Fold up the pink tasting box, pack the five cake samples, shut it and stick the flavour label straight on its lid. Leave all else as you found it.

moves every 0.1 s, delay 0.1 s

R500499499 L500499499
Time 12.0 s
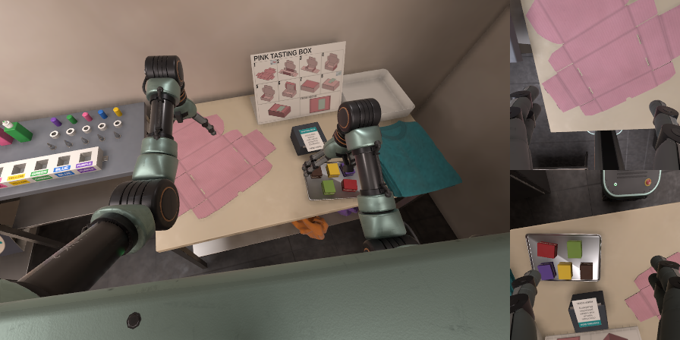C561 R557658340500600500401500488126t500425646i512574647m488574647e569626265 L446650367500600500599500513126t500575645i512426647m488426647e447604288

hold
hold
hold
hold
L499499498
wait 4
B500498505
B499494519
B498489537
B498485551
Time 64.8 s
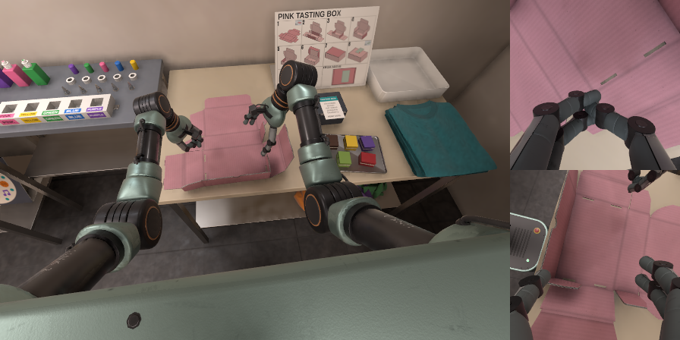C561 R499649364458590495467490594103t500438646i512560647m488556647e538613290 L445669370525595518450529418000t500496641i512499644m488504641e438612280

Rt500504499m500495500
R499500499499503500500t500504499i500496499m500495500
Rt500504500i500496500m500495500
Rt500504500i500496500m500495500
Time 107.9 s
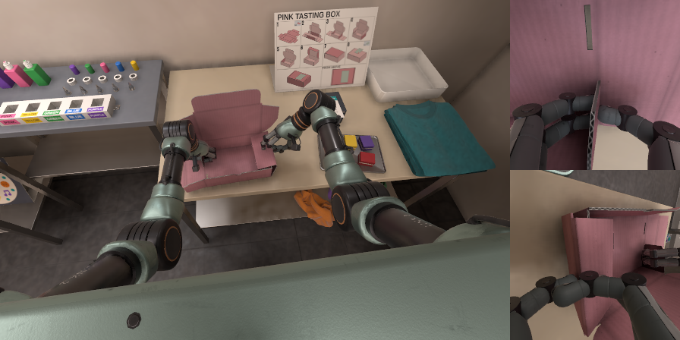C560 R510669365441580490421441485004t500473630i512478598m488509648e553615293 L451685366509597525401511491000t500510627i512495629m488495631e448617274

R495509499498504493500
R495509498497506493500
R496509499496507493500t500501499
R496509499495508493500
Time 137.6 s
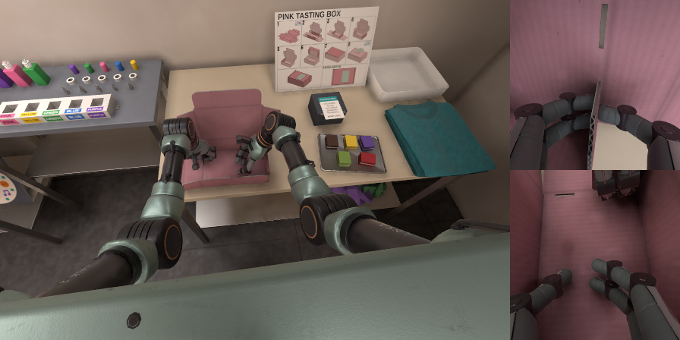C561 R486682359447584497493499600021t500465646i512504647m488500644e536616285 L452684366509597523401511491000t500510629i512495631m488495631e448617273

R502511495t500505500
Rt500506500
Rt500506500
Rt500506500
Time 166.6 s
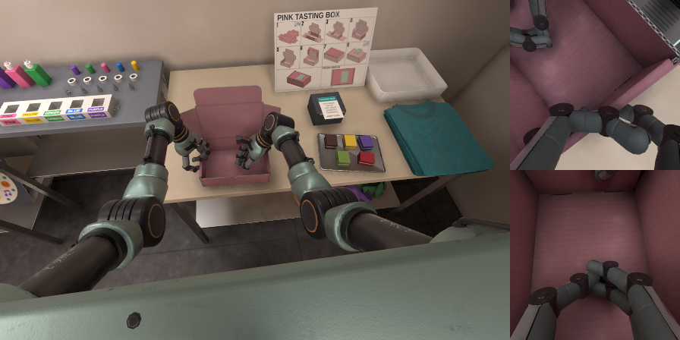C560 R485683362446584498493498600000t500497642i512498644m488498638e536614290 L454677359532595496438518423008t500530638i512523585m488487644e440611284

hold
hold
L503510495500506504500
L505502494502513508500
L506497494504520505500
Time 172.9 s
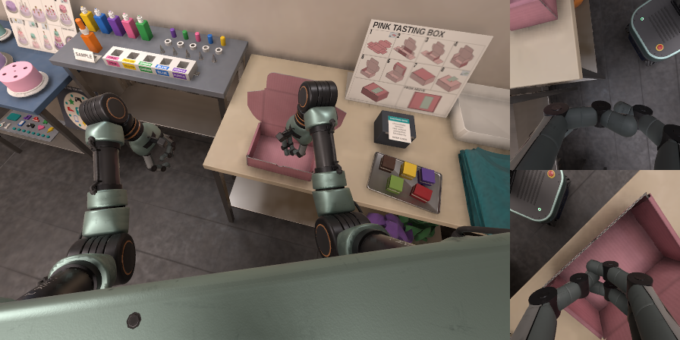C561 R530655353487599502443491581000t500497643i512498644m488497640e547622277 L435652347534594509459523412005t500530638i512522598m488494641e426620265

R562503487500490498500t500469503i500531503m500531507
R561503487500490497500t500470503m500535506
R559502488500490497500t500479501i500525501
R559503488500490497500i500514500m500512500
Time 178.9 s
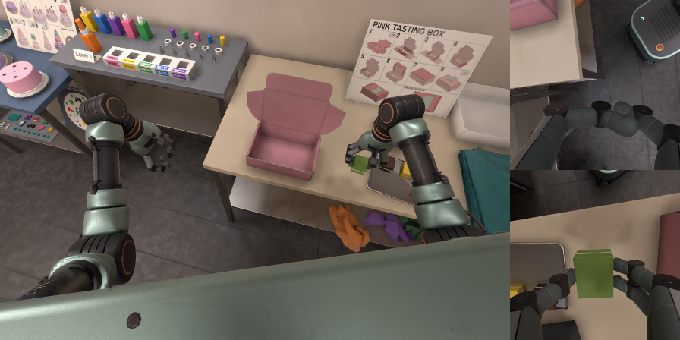C561 R580660346500600500406500535038t500472645i512526647m488527646e591618269 L434652347534594509459523412005t500530638i512522598m488494641e425620266

R437499521
R438499523500498500500
R440499524
R439499526
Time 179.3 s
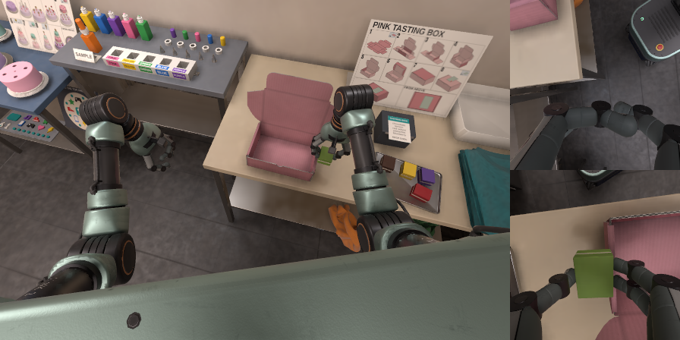C561 R555660355500600499405500532038t500472645i512526647m488527646e564622279 L435652347534594509459523412005t500530638i512522598m488494641e425620265

R440499527501499500500
R442499526501498500500
R450503525
R461510524
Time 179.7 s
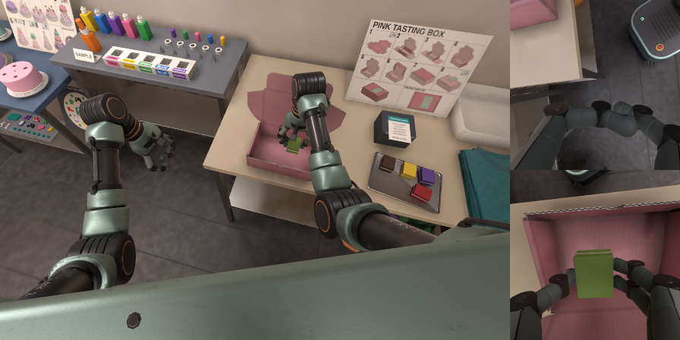C561 R529660367500600499405500530038t500472645i512526647m488527646e542614289 L435652347534594509459523412005t500530638i512522598m488494641e425620265

R476519522
R491526519
R501531516
R505530513501500501500
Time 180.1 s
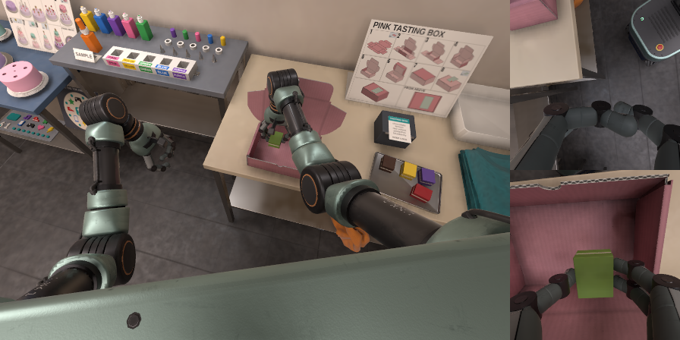C561 R518668376501600499405501530038t500472645i512526647m488527646e537604299 L435652346534594509459523412005t500530638i512522598m488494641e426620265

R505526507
R503520502
R502511499
hold
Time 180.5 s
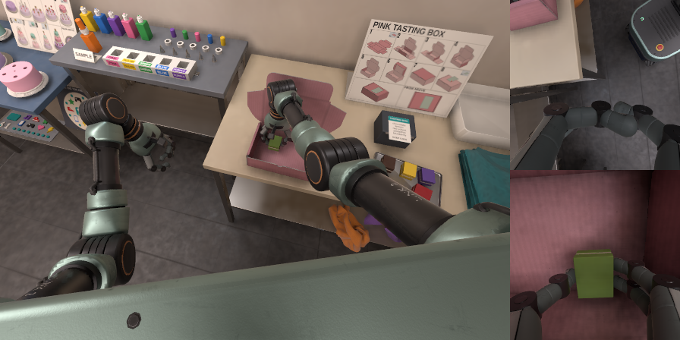C561 R518680380500600500404500530038t500472645i512526647m488527646e538596306 L435652346534594509459523412005t500530638i512522598m488494641e425620265

hold
hold
hold
hold
R502499497
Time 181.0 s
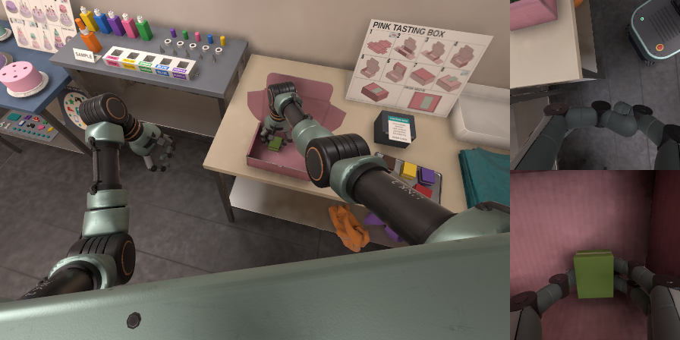C561 R518680380500600500405500530038t500472645i512527647m488527646e538596307 L435652346534594509459523412005t500530638i512522598m488494641e425620265

hold
R502499497
hold
hold
hold
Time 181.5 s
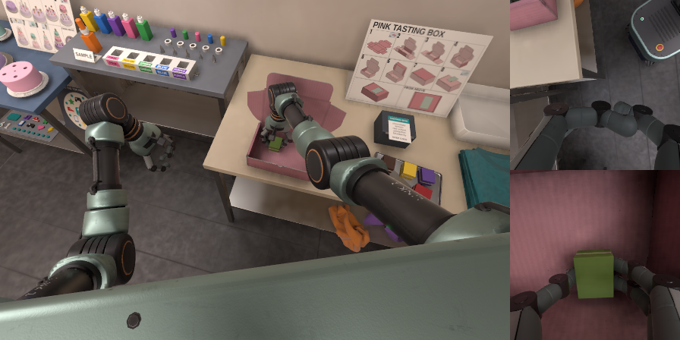C561 R519680380500600500405500530038t500472645i512527647m488527647e538596307 L435652346534594509459523412005t500530638i512522598m488494641e425620265

Rt500505499i500496500m500497500
Rt500499500i500499500m500499500
Rt500498500i500501500m500501500
Rt500497500i500503500m500503500
Rt500496500i500504500m500504500
Ri500504500m500504500
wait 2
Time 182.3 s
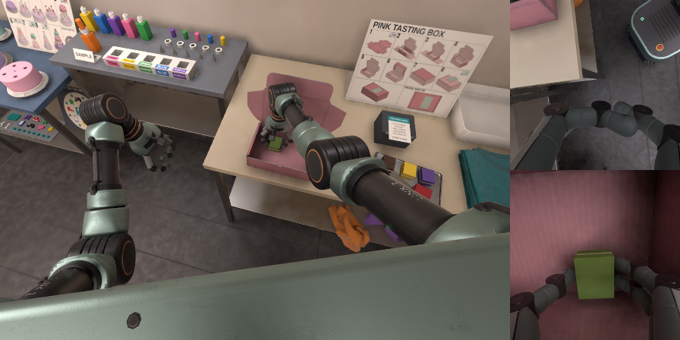C561 R519681380500600500405500530047t500467646i512531647m488531647e538597306 L435652346534594509459523412005t500530638i512522598m488494641e425620265

R500490497
R500477496
R500467491
R501465484
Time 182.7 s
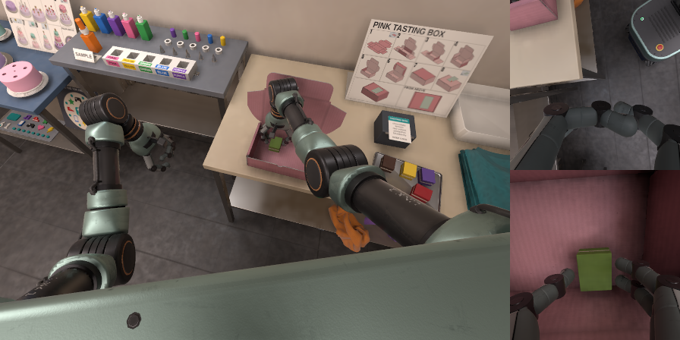C561 R519675379500600500405500530048t500467646i512532647m488532647e538600304 L435652346534594509459523412005t500530638i512522598m488494641e425620265

R502467478
R515473475
R531482473
R547490471499501500500
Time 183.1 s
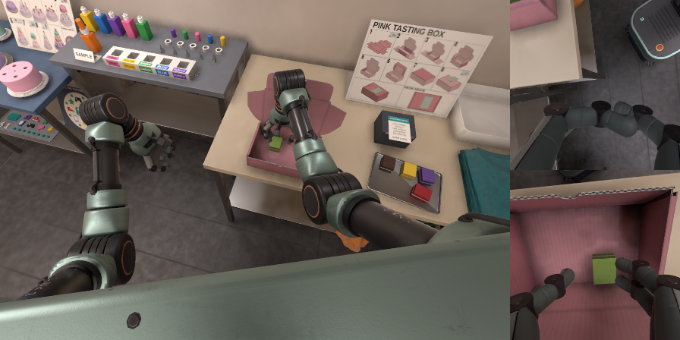C561 R523662371500600501405500530048t500467646i512532647m488532647e538610294 L435652346534594509459523412005t500530638i512522598m488494641e426620265

R555495472499502500500
R559498472
R558499473
R557499475499501500500
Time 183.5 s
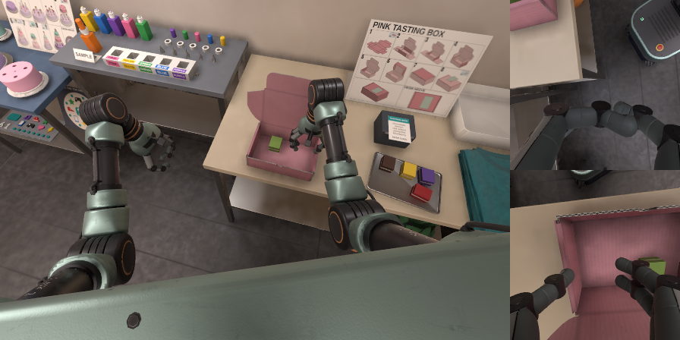C561 R545661359500600500405499532048t500467646i512532647m488532647e552620283 L435652347534594509459523412005t500530638i512522598m488494641e425620265

R558498479499502500500
R559498486500502500500
R559499492500502499500
R560499498500502500500
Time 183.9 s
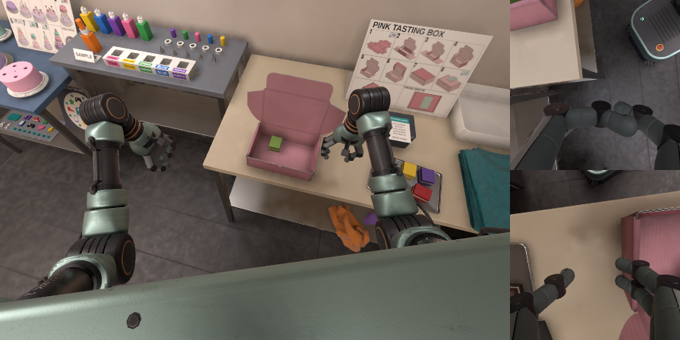C561 R569660352500600500406500534048t500467646i512532647m488532647e576621275 L435652347534594509459523412005t500530638i512522598m488494641e425620266

R562499504500503500500
R563499507
R562499508500502500500
R562499509500503500500
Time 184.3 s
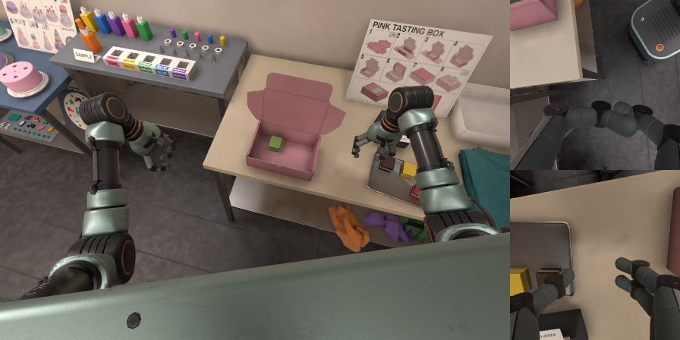C561 R595660354500600500407500537048t500467646i512532647m488532647e596613274 L434652347534594509459523412005t500530638i512522598m488494641e425620266

R559499509
R549505507501502499500
R534511504
R517509501
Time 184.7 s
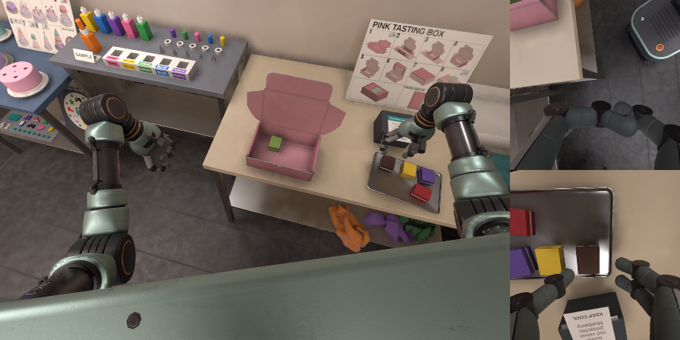C561 R618662357499600500408499540048t500467646i512532647m488532647e605604278 L434652347534594509459523412005t500530638i512522598m488494641e425620265

R505503500500500499500
R499499499
hold
hold
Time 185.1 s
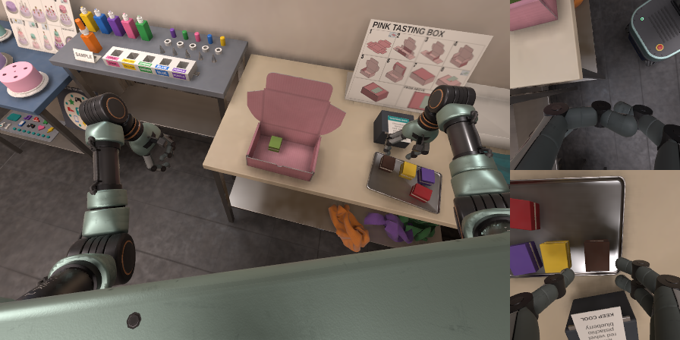C561 R621664358500600500408500540048t500467646i512532647m488532647e605603279 L434652347534594509459523412005t500530638i512522598m488494641e425620265

hold
hold
R497498500
hold
hold
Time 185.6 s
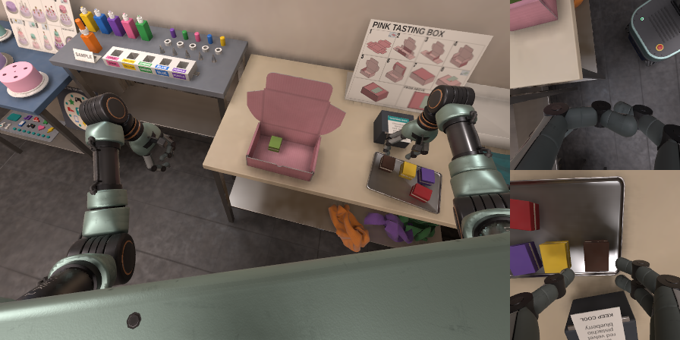C561 R620664358500600500408500540048t500467646i512532647m488532647e605603279 L434652347534594509459523412005t500530638i512522598m488494641e425620265

hold
R499512498t500498500i500502500m500502500
R499525498
R498530498
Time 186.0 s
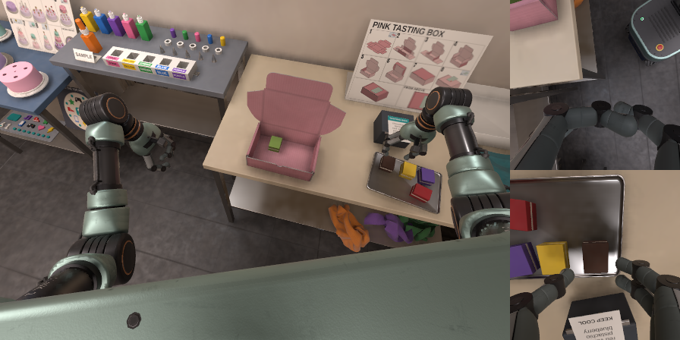C561 R620668358500600500408500540050t500466646i512533647m488533647e604604280 L434652347534594509459523412005t500530638i512522598m488494641e425620266

R498526499
R499521498
R499517498
R500509499
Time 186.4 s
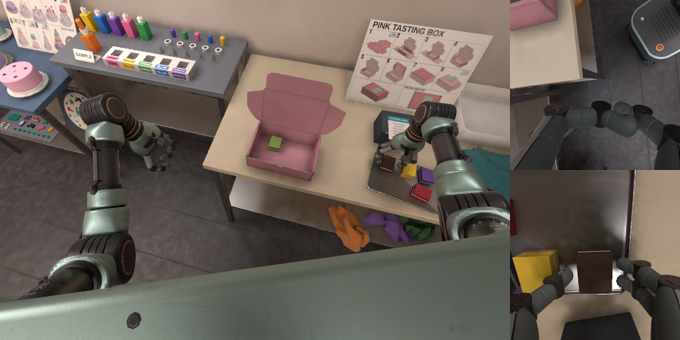C561 R620679357500600499408500540052t500465646i512534647m488534647e600606281 L434652347534594509459523412005t500530638i512522598m488494641e425620265

hold
hold
hold
Rt500505500i500494500m500495500
hold
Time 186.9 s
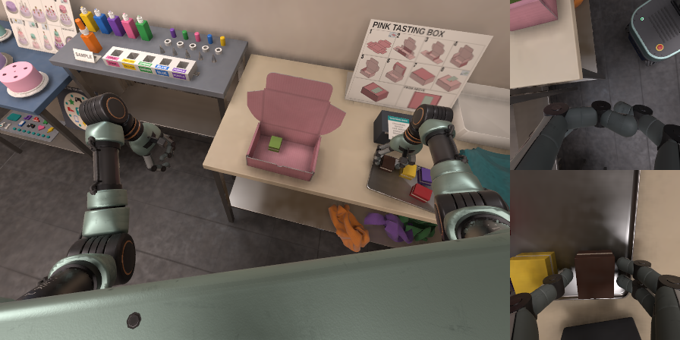C561 R620680358500600500408500540052t500465646i512534647m488534647e599606282 L434652347534594509459523412005t500530638i512522598m488494641e425620265

Rt500505500m500495500
Rt500505500i500494500m500495500
Rt500505500i500494500m500495500
Rt500502500i500499500m500495500
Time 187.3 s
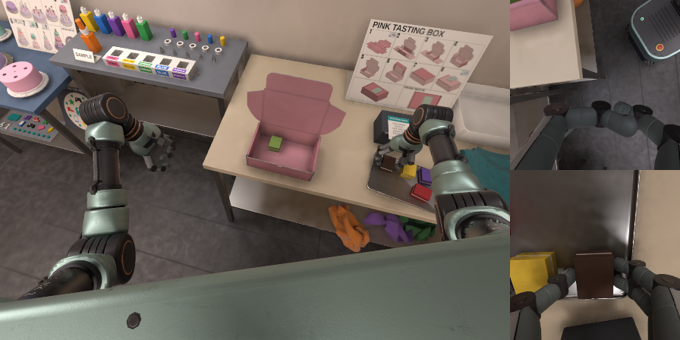C561 R620680357500600500408500540040t500471646i512528647m488528647e599606282 L434652347534594509459523412005t500530638i512522598m488494641e425620265

Ri500498499m500499499
Rt500506499i500495499m500497499
Rt500509497i500492498m500495498
Rt500510497i500492498m500493498
Rt500510497i500492498
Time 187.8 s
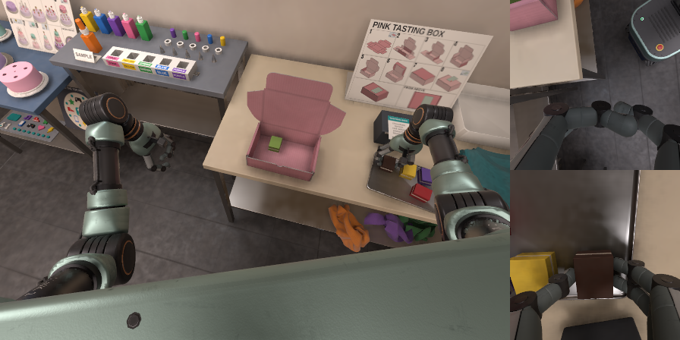C561 R620680357500600500408500540038t500471646i512527647m488527647e599606282 L434652347534594509459523412005t500530638i512522598m488494641e425620265

R499487499i500491498
R499467499
R495456498
R488456496
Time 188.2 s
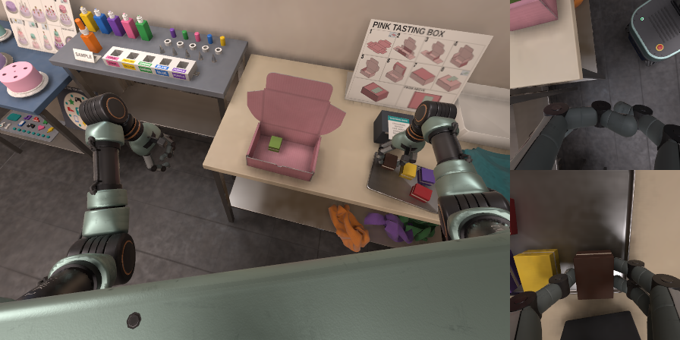C561 R620675357500600500408500540038t500472645i512527647m488527646e601606280 L434652347534594509459523412005t500530638i512522598m488494641e425620265

R474467494500499500500
R459481493500498500500
R446490491500498501500
R439495490499498501500
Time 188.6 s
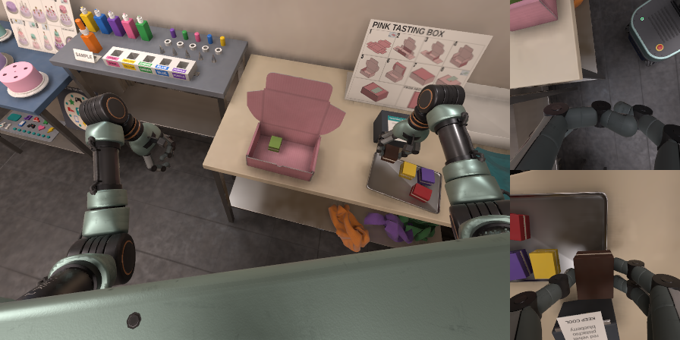C561 R612662356501600500408500539038t500472645i512527647m488527646e603606276 L434652347534594509459523412005t500530638i512522598m488494641e425620266

R437498489499497500500
R436498490500497500500
R438498493500497500500
R439499498500497501500
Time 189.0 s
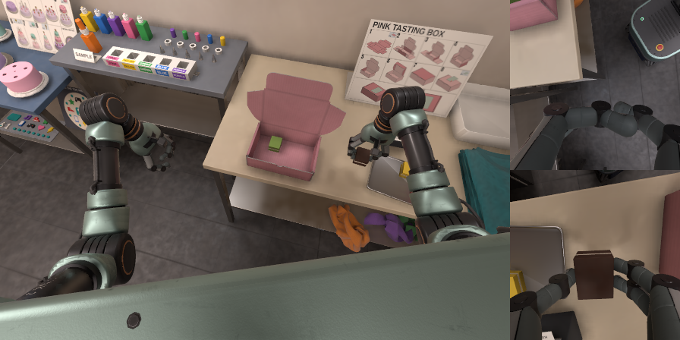C561 R584660352500600500406500535038t500472645i512526647m488527646e590616274 L434652347534594509459523412005t500530638i512522598m488494641e425620265

R438499506
R439499514500498500500
R441498520
R443499525500498500500
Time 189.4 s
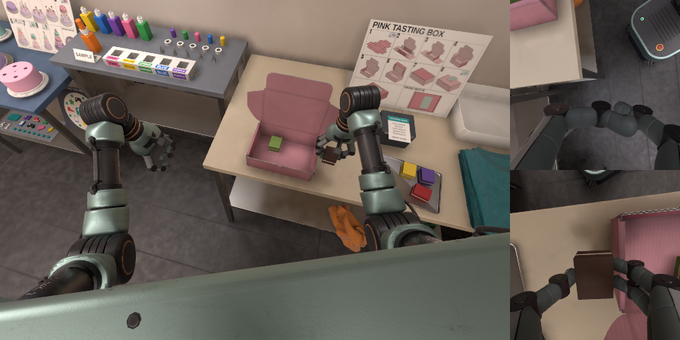C561 R558660355500600500405500532037t500472645i512526647m488527646e567622278 L435652347534594509459523412005t500530638i512522598m488494641e425620266

R451502527
R459508527
R474515524
R487523521
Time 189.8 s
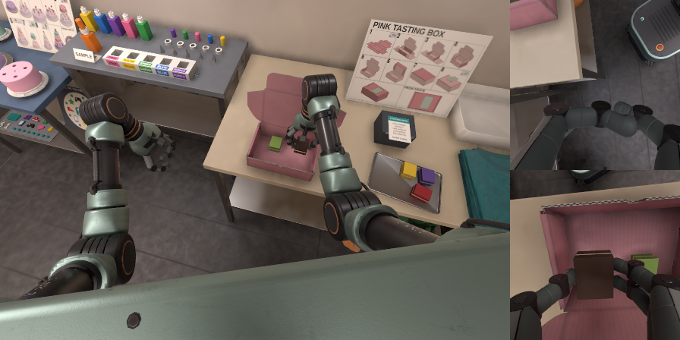C561 R537662366500600499405500530037t500472645i512526647m488527646e548616288 L435652347534594509459523412005t500530638i512522598m488494641e426620265

R498529518
R503530514
R505527510
R503522504
